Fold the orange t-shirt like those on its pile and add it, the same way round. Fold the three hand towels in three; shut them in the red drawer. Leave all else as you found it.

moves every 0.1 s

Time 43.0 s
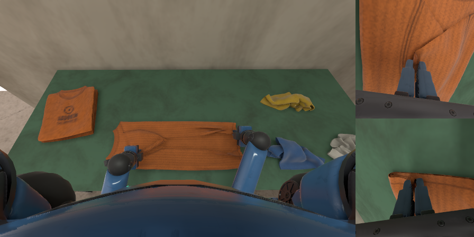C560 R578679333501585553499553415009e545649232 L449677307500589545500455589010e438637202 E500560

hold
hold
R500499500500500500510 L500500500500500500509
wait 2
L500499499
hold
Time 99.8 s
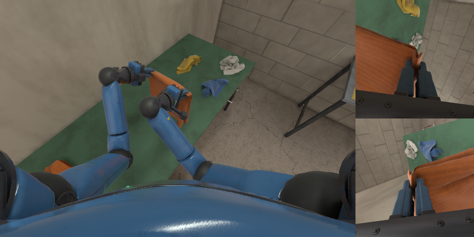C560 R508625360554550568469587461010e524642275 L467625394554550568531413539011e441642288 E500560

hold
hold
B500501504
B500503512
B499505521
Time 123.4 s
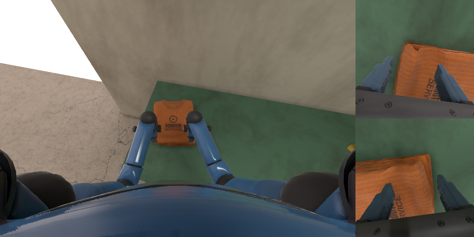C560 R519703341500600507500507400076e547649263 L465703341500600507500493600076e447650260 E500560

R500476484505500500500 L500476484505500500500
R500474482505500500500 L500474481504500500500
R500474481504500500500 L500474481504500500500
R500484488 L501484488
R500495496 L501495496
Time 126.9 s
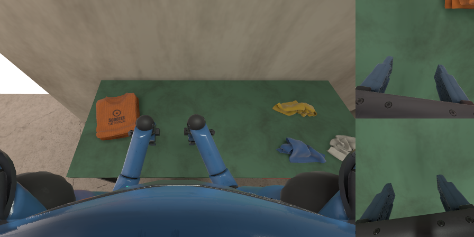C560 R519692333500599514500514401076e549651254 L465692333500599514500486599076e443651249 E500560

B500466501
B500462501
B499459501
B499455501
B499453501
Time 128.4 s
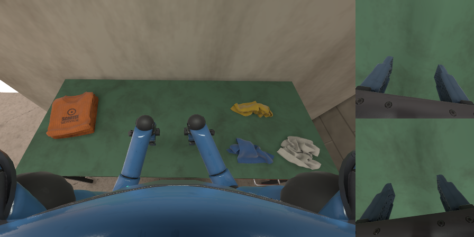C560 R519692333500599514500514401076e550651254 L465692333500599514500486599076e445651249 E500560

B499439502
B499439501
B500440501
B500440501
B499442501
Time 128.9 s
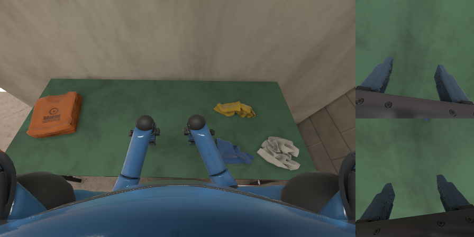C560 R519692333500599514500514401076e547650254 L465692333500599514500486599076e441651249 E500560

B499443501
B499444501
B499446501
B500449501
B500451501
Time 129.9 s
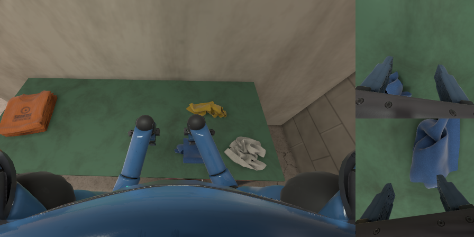C560 R518692333500599514500514401076e548650254 L464692333500599514500486599076e442651249 E500560

B499469500
B500473500
B500477501
B500481501
B500485500
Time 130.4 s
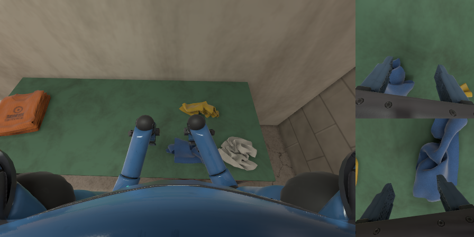C560 R518692333500599514500514401076e549650254 L464692333500599514500486599076e443651249 E500560

B500489500
B500493500
hold
hold
hold
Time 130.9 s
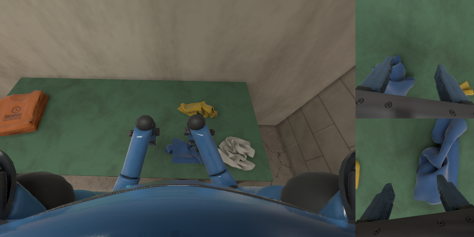C560 R519692333500599514500514401076e550650254 L465692333500599514500486599076e444651249 E500560

R514505493499500500496 L512505491499500500494
R529510487498501500493 L526510481498501500487
R534511485498501500500 L531512478498501500500
R533511485498501500500 L529512479498501500482
R529511486498501500494 L526513481498501500500
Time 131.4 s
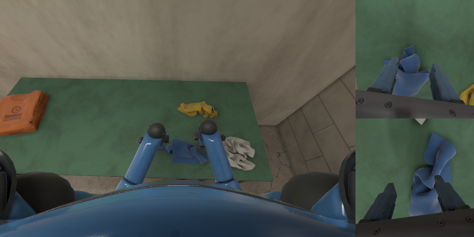C560 R533697327499599510499510401067e553651246 L477697323500599511501489599057e443651246 E500560

R525511488498501499494 L523513483497501499493
R522511489498501499500 L520514484497501499500
R520511490498501500496 L518515486498501499494
R518512490497501500500 L516515487497501500500
R515511491 L515514488497501500496
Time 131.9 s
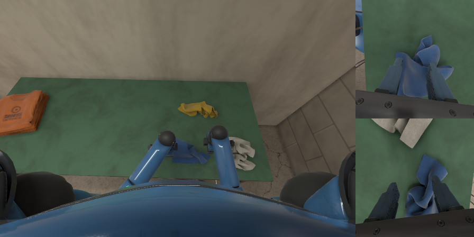C560 R545703321500600506497506400059e554650238 L488705315500600506503494600040e443651246 E500560

R512511492498501499500 L513515490
R510511492498500499500 L511516491498500499495
R508511493498500500500 L509517492497500499500
R507511494498500500497 L507517494497500500496
R505511495497500500500 L506518495498500500500
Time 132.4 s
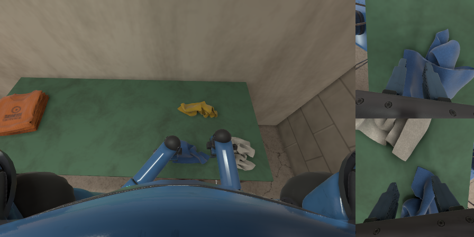C560 R550710317500600502497502400059e553650236 L493715311500600501503499600031e443651248 E500560

R504510495 L505517495498500500500
R502506497499500500500 L503510497
hold
hold
hold
hold
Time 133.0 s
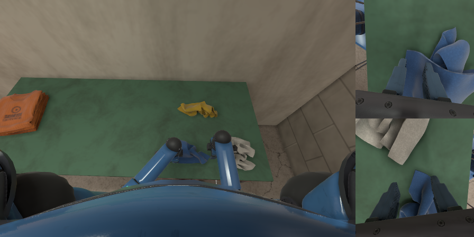C560 R550712316500600500497500400056e553650236 L494718310500600500503500600031e444651248 E500560

hold
R499502500500492500495 L500502500
R497505499500485500492 L500504500
R496506499500482500500 L501505500
R496506499500482500487 L501505500
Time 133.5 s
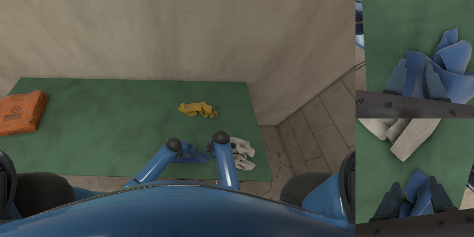C560 R549714316500600500519500402044e553650236 L494720310500600500503500600031e444651249 E500560

R496506499500482500500 L501505500
R497506498500482500497 L501505501
R497506498500482500500 L501505501
R496506498500482500496 L501505500
R496506499500481500500 L500505500
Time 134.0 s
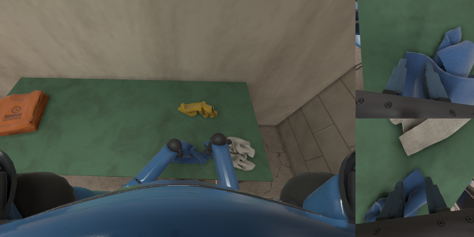C560 R547717315500600500551500414036e554650236 L495723310500600500503500600031e445651249 E500560

R497506499500482500500 L500505500
R496509499500485500500 L500505500
R496513499500488500496 L500506500
R496514499500489500500 L500506500
R496514499500489500500 L500506500
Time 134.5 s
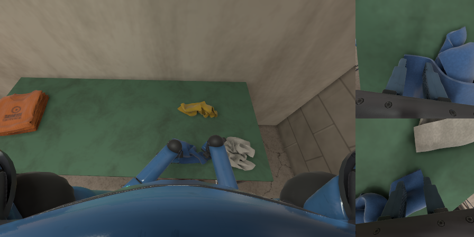C560 R545723314500600500570499429032e554650236 L495726310500600500503500600031e445651250 E500560

R496513499500488500500 L500506500
R497513499500489500500 L500506500
R498510500 L500505500
R499506500500498500500 L500504500
R500504500 L500504500
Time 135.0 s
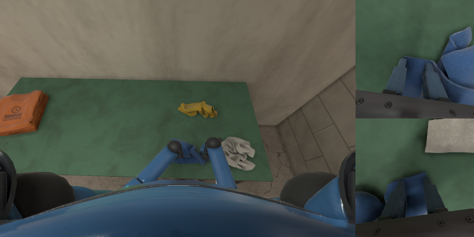C560 R544729314501600500580499440032e554650238 L495729310500600500503500600031e445651250 E500560

R500504499 L500503500
L500502500
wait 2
R501502500500500500490 L500502500500500500490
R501502500500500500490 L500502500500500500490
R500502499500501500490 L500501500500500500490
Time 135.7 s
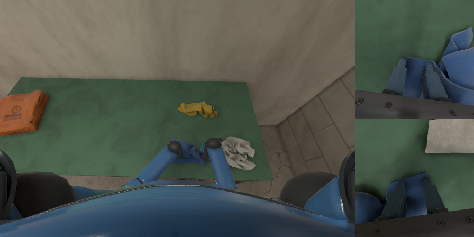C560 R544729314500600500580500440027e554650238 L495730310500600501503499600031e446651251 E500560

hold
L500502500499500500496
L500502499499500500503
R501502499499500500493 L500501499500500500493
L500501500500500500490
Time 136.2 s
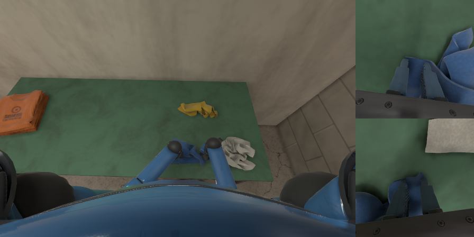C560 R544729314500600500580500440023e554650238 L495730310500600500503500600025e446651251 E500560

R501502500500500500500 L500502500500500500490
L500502500500500500490
hold
L499502499499500500503
R500502499500500500493 L499502499499500500495
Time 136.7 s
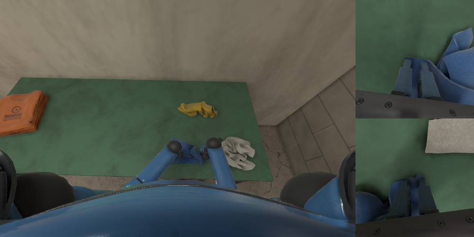C560 R544729314500600500580500440011e554650238 L495730310501600500503500600016e446651251 E500560

hold
L500502499500500501491
L500502499500500501494
L500502500500500500503
hold
hold
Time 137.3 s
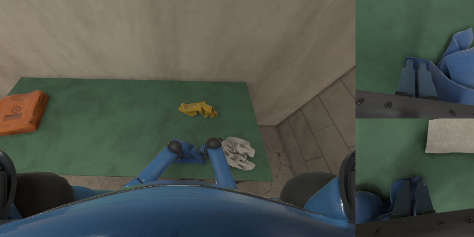C560 R544729314500600501580501440011e554650237 L495730310500600500503500600009e446651251 E500560

hold
hold
R500500500500500500500 L500500500
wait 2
R500501500500500500503
hold
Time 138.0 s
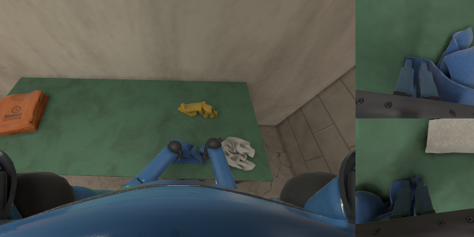C560 R544729314500600501580501440010e554650237 L495729310500600500503500600012e446651251 E500560

R500500500500500500495 L500499500500502500500
R500500500500500500495 L501496500500506500500
R500501500500500500493 L501493500500509500500
R500501500500500500493 L501492500500509500500
R500500500500500500494 L501494500500511500507
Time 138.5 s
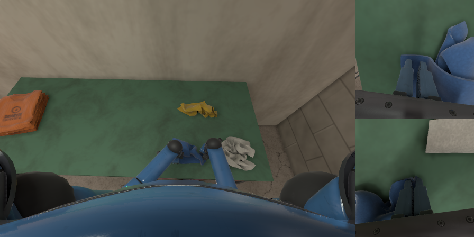C560 R544729314500600501580501441007e554650237 L495727310500600500513500599013e445651250 E500560

L501497499500515500500
L502500499500518500514
L502501500500519500500
L502500500500519500521
L502500500500518501500
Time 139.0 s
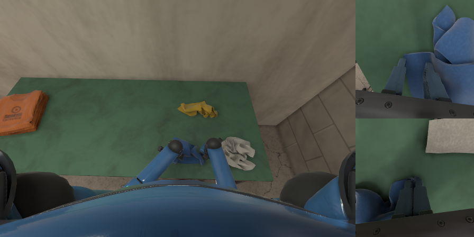C560 R544729314500600501580501440006e554650237 L496726310500600500546500589034e445651250 E500560

L502500500500518501507
L502500500500518500500
L503500500500519500508
L503500500500519500500
L502500500500518500507
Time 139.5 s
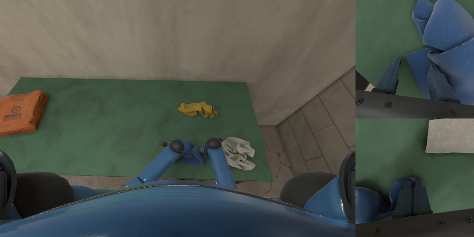C560 R544729314500600501580501440006e554650237 L498727310500600500574500568049e446651251 E500560

L502500500500518500500
L502502500500514500500
L501505500500507500500
L500508500
L500508500
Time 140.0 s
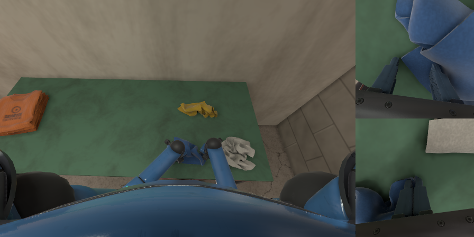C560 R544729314500600501580501440006e554650237 L498729310500600500586500551056e447651252 E500560

L500506500
R500501500500500500490
hold
L499503500499500500490
L499503500499500500490
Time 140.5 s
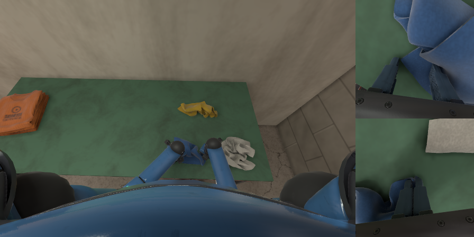C560 R544729314500600501580501440006e554650237 L499729310501600501586499551056e447651252 E500560

L499503499499500501490
hold
L498503499499499501500
hold
L498503498499500501490
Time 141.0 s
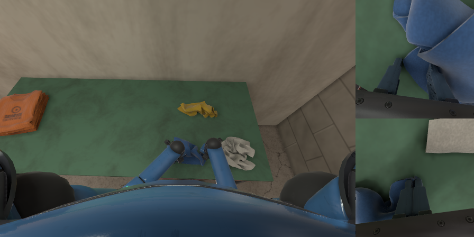C560 R543729314500600501580501441004e554650237 L499729310501600501586499552046e447651252 E500560

L498503499499500501490
L498503499499500501503
hold
L498503498499499501493
hold
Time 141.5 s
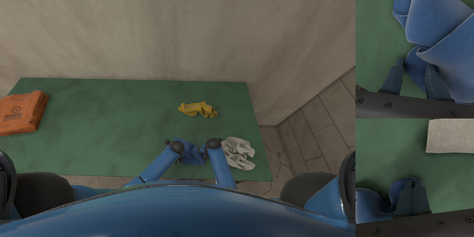C560 R544729314500600501580501441004e554650237 L499729310501600501586499552040e447651252 E500560

L499503499499500501490
hold
hold
L498503498499500500490
L498503498499500500490
